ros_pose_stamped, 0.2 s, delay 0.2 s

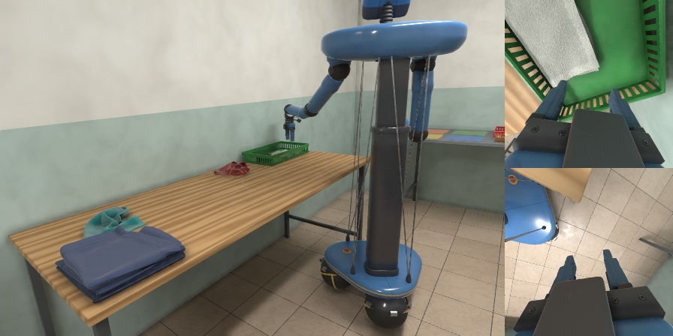R 402 -170 91, 15 4 -99, 99 -1 15, 50. L 630 470 110, 0 0 -100, 93 37 0, 75. Base. Camera -1683 546 505, 96 9 -26, 8 -100 -5
right_pose: {position: {x: 0.4017, y: -0.1704, z: 0.0908}, orientation: {x: 0.707, y: 0.703, z: 0.067, w: 0.040}}
right_gripper: {position: 0.0499}
left_pose: {position: {x: 0.6302, y: 0.4702, z: 0.1099}, orientation: {x: -0.560, y: -0.828, z: 0.001, w: 0.000}}
left_gripper: {position: 0.0755}
base: {forward: 0.0000, left: 0.0000, turn_left: 0.000}

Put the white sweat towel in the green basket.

right_pose: {position: {x: 0.4017, y: -0.1703, z: 0.0907}, orientation: {x: 0.707, y: 0.703, z: 0.067, w: 0.040}}
left_pose: {position: {x: 0.6371, y: 0.4572, z: 0.0940}, orientation: {x: -0.460, y: -0.887, z: -0.030, w: 0.023}}
left_gripper: {position: 0.0825}
base: {forward: 0.0001, left: -0.0002, turn_left: 0.000}
